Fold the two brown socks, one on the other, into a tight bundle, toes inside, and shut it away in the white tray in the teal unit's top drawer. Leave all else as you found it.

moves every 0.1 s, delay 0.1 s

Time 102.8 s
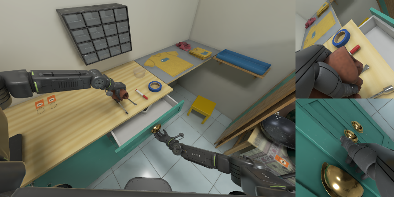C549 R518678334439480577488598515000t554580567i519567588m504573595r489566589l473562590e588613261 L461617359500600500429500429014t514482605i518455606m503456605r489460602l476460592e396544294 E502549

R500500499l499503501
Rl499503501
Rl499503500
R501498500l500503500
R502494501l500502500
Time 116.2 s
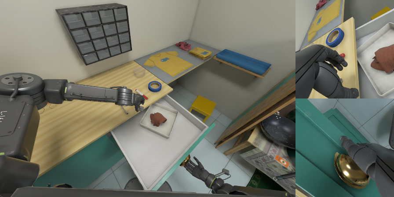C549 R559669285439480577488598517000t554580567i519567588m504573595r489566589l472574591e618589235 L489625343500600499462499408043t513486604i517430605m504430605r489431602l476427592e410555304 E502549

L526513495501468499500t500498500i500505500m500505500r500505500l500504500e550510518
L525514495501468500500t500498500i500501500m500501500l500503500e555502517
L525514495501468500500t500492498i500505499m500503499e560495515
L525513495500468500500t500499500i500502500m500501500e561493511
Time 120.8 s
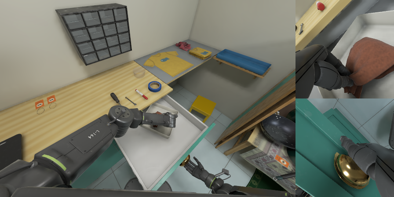C549 R559669285439480577488598517000t554580567i519567588m504573595r489566589l472574591e618589235 L514670344497600506564506424000t511468606i515456606m502458605r490462602l477460591e470587300 E502549

Rl501489501 L488490507510518507500
L488492509510518506500e482498506
L487496511510518505500e479504504
L487498512510518505500e478507502
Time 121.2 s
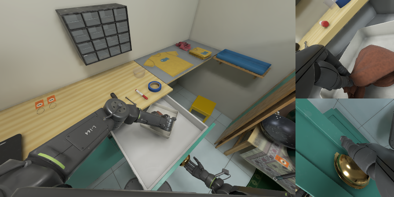C549 R559669285439480577488598517000t554580567i519567588m504573595r489566589l472573591e618589235 L511666347491598518547520414000t510468606i514456606m502458605r490462602l477460591e466583304 E502549

L488502510509516504500e481508501
L490505506507513503500e485509499
L493510501503507501500e491511496
L496512496500502500500e496513493
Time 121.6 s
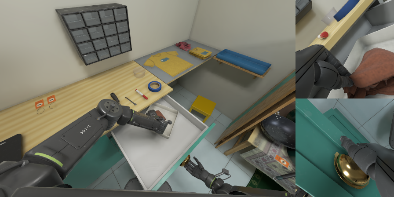C549 R559669285439480577488598517000t554580567i519567588m504573595r489566589l472573591e618589235 L507666352491595530528531409000t511468606i514456606m502458605r490462602l477460591e459585304 E502549

L498511495498498499500e499513492
L499508495e500512493
L499504496
hold
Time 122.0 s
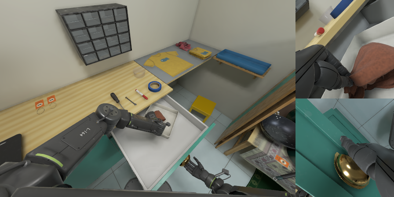C549 R559669285439480577488598517000t554580567i519567588m504573595r489566589l472573591e618589235 L506670351491595529528530409000t511468606i514456606m502458605r490462602l477460591e457590302 E502549

hold
hold
hold
hold
hold
L499499499
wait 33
L498500500t504477491m501504498r500499500l499499501
L497502501t503490497i503504499m501494501r499491502l496491503e498505497
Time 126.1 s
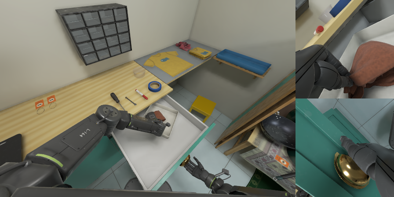C549 R559669285439480577488598517000t554580567i519567588m504573595r489566589l472573591e618589235 L506671350491595529528530409000t511468606i514456606m502458605r490462602l477460591e457590302 E502549

L497503502t502514500i502484501m500478501r498477503l497477503e497508495
L497503501t502526499i502472500m500469500r499466501l500469500e497508495
Lt501531498i502470498m501477499r500476499l502475497e499505497
Lt500520498i501481498m501486499r502488498l503485497
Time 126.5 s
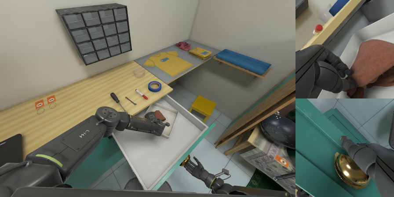C549 R559669285439480577488598517000t554580567i519567588m504573595r489566589l472573591e618589235 L506672351491595529528530409024t513478606i516443607m502439607r488440605l473438595e456592301 E502549

L498498499t500508499m501494499r501493498l502493498
L499497499l501495498
L499495499
L500494498
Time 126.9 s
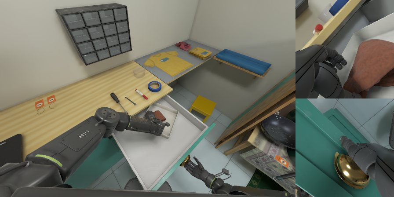C549 R559669285439480577488598517000t554580567i519567588m504573595r489566589l472573591e618589235 L505671351491595529528530409060t513497604i517424605m504425605r489425602l477424591e456593300 E502549

L500492498
L500489498
L499483498
L500476497499500500500e496481511
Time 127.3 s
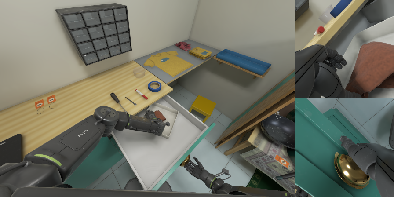C549 R559669285439480577488598517000t554580567i519567588m504573595r489566589l472573591e618589235 L506669351491595529528530409060t513497604i517424605m504425605r489424602l477426592e455592301 E502549

L499469496497502499500e493470517
L497464494495505499500e488462520
L493459492490510498500e474458520
L490455490485514498500e463455517
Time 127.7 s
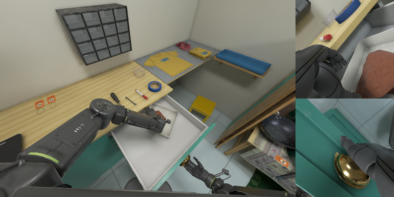C549 R559669285439479577488598517000t554580567i519567588m504573595r489566589l472573591e618589235 L506660350493596527526528408060t513497604i517424605m504425605r489424602l477426592e452583306 E502549

L487452490482518498500e455453513
L485451489482522498500e452453508
L482455490485525498500e452455503
L478459492489527499500
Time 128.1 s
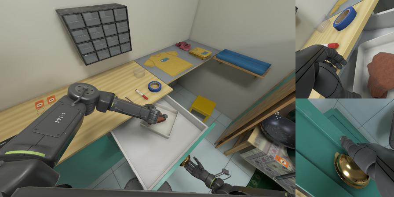C549 R559669285439480577488598517000t554580567i519567588m504573595r489566589l472573591e618589235 L503645347498599510508510401060t513497604i517424605m504425605r489424602l477426592e438568311 E502549

Rl500490502 L473465494494529499500
L470469496497530500500
L468471497499531500500
L468472497500531500500e459468482
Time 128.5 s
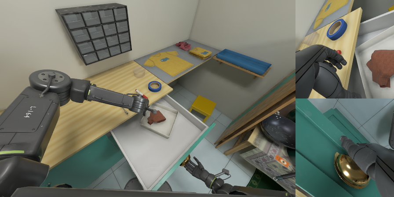C549 R559669285439480577488598517000t554580567i519567588m504573595r489566589l472573591e618589235 L495633345500600501476501403060t513497604i517424605m504425605r489424602l477426592e421555309 E502549

L469473497500530500500e464466481
L471475497500528500500e469470481
L476479497499522500500e477477484
L483485498500516499500e484486488
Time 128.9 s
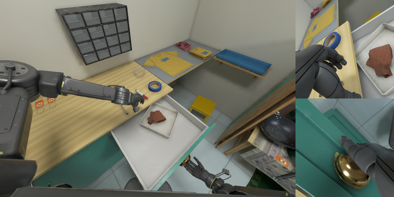C549 R559669285439480577488598517000t554580567i519567588m504573595r489566589l472573591e618589235 L485624344500600501444500417060t513497604i517424605m504425605r489424602l477426592e408544303 E502549

L490491498500509499500e491494493
Le496498497
hold
hold
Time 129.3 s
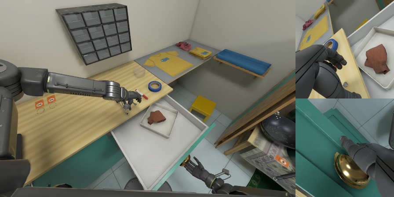C549 R559669285439480577488598517000t554580567i519567588m504573595r489566589l472573591e618589235 L480620344500600501432501427060t513497604i517424605m504425605r489424602l477426592e403541300 E502549

hold
R499500500
R498503500
R497509502
R495515504
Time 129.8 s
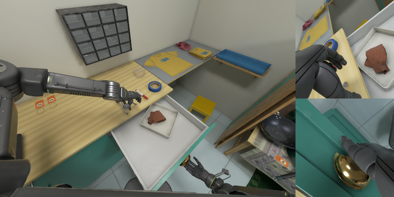C549 R559670285439480577488598517000t554580567i519567588m504573595r489566589l472571591e618590235 L480620344500600500432501427060t513497604i517424605m504425605r489424602l477426592e403541300 E502549

R492518508l500493501
R488517512
R481511518l500498500
R475506525e488515514 L499500500
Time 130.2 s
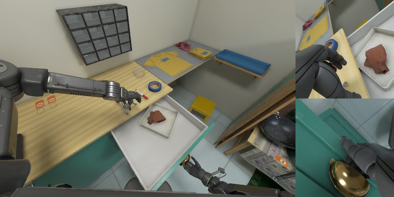C549 R557675288439480577488598516000t554580567i519567588m504569593r489566589l472562593e615594237 L480620344500600500432501427060t513497604i517424605m504425605r489424602l477426592e403541300 E502549

R470502532m500505502
R466500538
R463499542
R461499545
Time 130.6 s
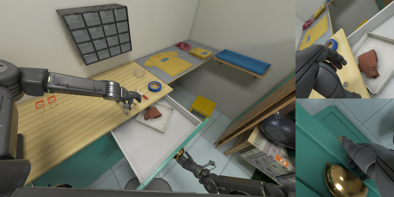C549 R549677297439481577488598515000t554580567i519567588m504569593r489566589l472561593e611599242 L480620344500600500432501427060t513497604i517424605m504425605r489424602l477426592e403541300 E502549

R460499546
R460498547
R460498547
R460498547
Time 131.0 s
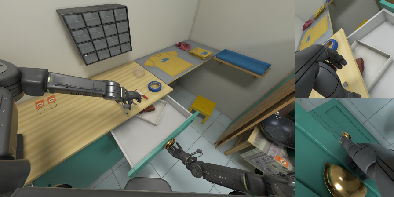C549 R536677312439481577488598515000t554580567i519567588m504570593r489566589l472561593e604606248 L480620344500600500432501427060t513497604i517424605m504425605r489424602l477426592e403541300 E502549

R460499546
R460499546
R460499546
R460499546
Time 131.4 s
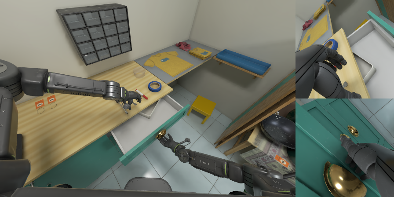C549 R524677328439480577488598515000t554580567i519567588m504570593r489566589l472561593e593612255 L480620344500600500432501427060t513497604i517424605m504425605r489424602l477426592e404541300 E502549

R460498546
R460498546
R461498546
R462499545
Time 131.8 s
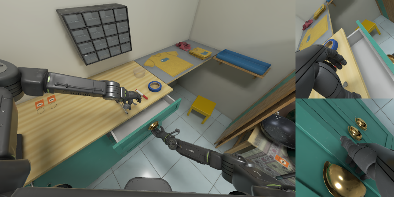C549 R511677343439480577488598516000t554580567i519567588m504571593r489566589l472561593e580615265 L480620344500600500432501427060t513497604i517424605m504425605r489424602l477426592e404541300 E502549

R466499539
R471499533
R478498525
R483498520
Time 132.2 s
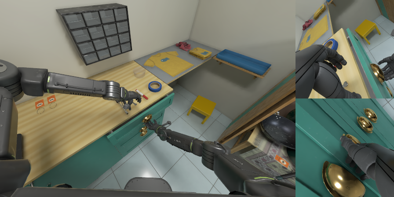C549 R500677357439480577488598516000t554580567i519567588m504572594r489566589l472561593e565614276 L480620344500600500432501427060t513497604i517424605m504425605r489424602l477426592e404541300 E502549

R486498516
R488499515
R488499515
R488499514
